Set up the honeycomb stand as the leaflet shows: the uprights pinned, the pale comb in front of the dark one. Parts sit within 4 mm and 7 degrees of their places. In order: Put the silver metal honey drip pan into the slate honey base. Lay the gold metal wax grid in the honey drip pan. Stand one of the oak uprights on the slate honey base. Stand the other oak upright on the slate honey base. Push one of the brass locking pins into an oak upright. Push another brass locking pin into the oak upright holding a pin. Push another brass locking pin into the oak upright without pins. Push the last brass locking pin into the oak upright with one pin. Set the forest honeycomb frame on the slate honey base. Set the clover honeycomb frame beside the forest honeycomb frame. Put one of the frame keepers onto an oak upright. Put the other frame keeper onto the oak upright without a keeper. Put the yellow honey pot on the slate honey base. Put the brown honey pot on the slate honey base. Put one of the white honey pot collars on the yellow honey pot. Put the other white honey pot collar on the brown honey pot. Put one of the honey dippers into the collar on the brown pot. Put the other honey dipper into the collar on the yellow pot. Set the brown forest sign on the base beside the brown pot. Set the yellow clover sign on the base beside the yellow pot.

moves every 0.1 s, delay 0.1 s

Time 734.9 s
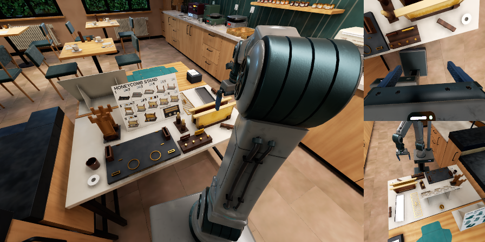C546 R551601374500600500596500527110e529523292 E485545

hold
R500498500
R500493500e500493500
R500485500e500484500
R500478500e500478500
R500474500e500478499
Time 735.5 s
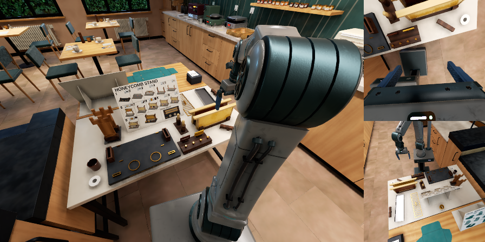C546 R551600374500600500596500527110e529523292 E485545

R500474500e500479499
R500477500e500479499
R500479500e500479500
R500480500e500479500
R500480500e500479500
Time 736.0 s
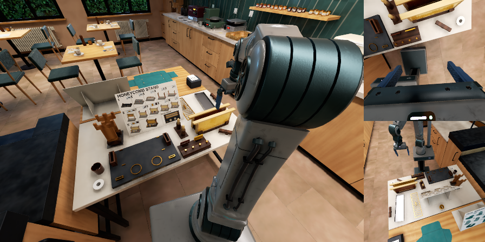C546 R551599374500600500596500527110e529523291 E485545

R500479500e500479500
R500479500e500479500
R500479500e500479500
R500480500e500479500
R500484500e500479501
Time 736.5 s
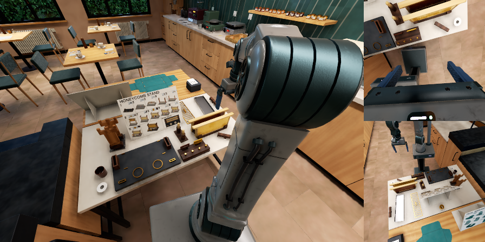C546 R551599374500600500596500527110e529524291 E485545

R500491500e500485502
hold
hold
R500500500
hold
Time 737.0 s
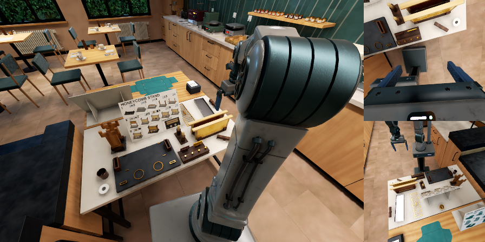C546 R551601374500600500596500527110e529523292 E485545

hold
R500504503
R499511509
R498521518500499500500
R498531526
R498538531500497500500
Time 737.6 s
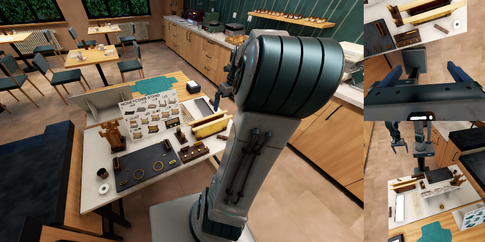C546 R551607380500600500596500528110e530524296 E485545

R498541534500496500500
R498541535501496500500
R498541534501496500500
R498541534501496500500
R497542534501495500500
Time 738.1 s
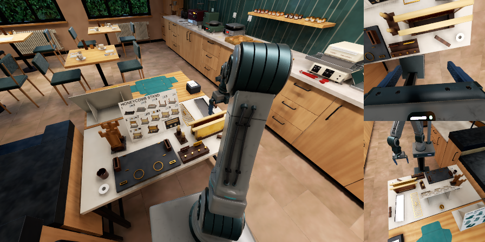C546 R550626395500600500594500533110e533531317 E485545

R497542535501495500500
R498541534501496500500
R498540534500496500500
R498540533500496500500
R498536530
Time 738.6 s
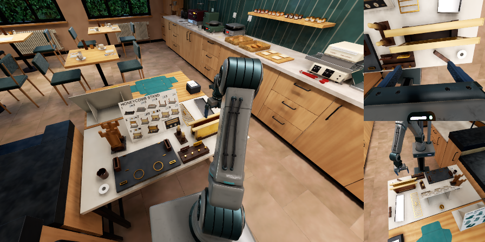C546 R548650415500600499591500542110e535545339 E485545

R498529524501499500500
R498520517
R499513511
R500507506
R500503503
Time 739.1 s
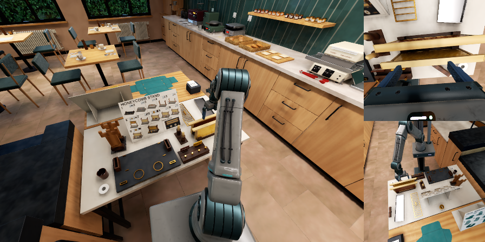C546 R548662425500600500590500543110e536558350 E485545

hold
hold
hold
B504500499
B513500496
B527500492
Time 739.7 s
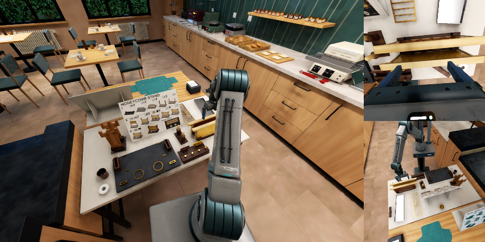C546 R547663426500600500590500543110e536559351 E485545

B540500487
B551499483
B558499481
R501500500 B563499480
B565499481
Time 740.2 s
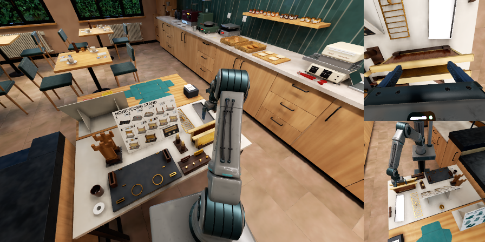C546 R548663426500600500590500543110e536559351 E485545

B563499480
B558499482
B550499485
B540499488
B528500492
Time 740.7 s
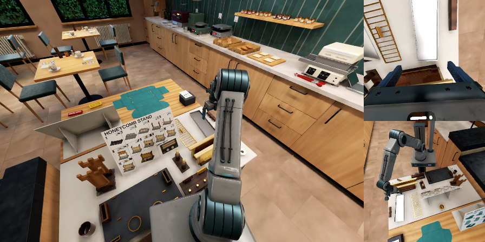C546 R548663425500600500590500543110e536559350 E485545

B514500497
hold
hold
hold
hold
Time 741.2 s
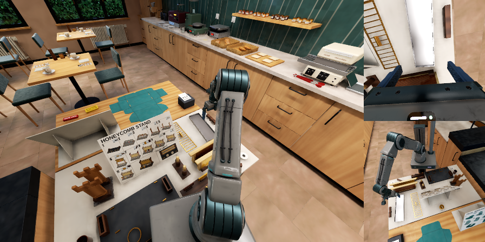C546 R548663425500600500590500543110e536559351 E485545

hold
hold
E504504
E524521
E553547
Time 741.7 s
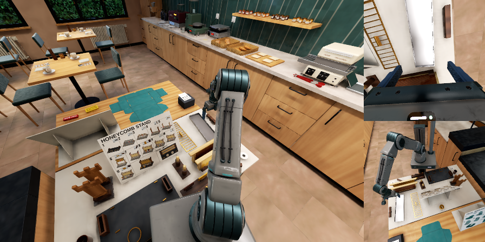C546 R548663425500600500590500543110e537559351 E485545

E578569
E586576
E569561
hold
hold
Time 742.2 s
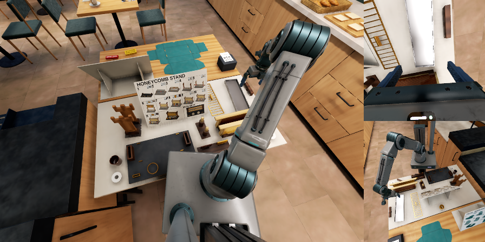C561 R603659405500600500599500514110e570555337 E502561

hold
hold
hold
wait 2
R499509498
R499519496
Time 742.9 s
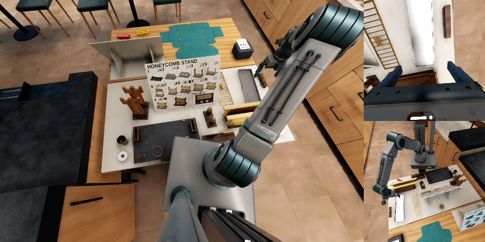C566 R620657395500600500600500504110e580553331 E508566

R498531492
R499539491
R498539493
R499533497
R499523500
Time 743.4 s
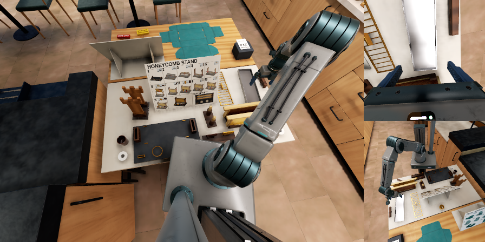C566 R619673391500600500600500504110e582559334 E508566

R499514502
R499505503
hold
R500500500
hold
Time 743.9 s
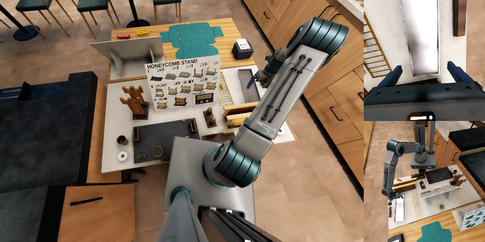C566 R618680392500600500600500504110e583563336 E508566

R500500502
R500503510
R500507519
R499512527
R499515531
R498518531
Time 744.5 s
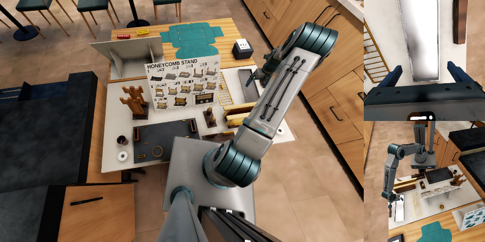C566 R618683399500600500600500504110e583569340 E508566

R499521527
R499523519
R500524510
R501522504
R500519501
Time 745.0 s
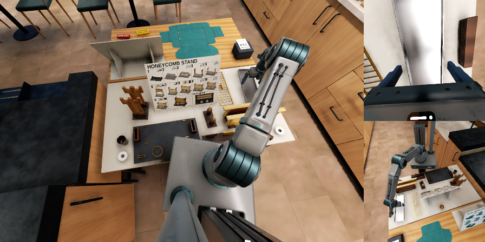C566 R618694411500600500600500504110e583585348 E508566

R500514500
R500510499
hold
hold
R500500500
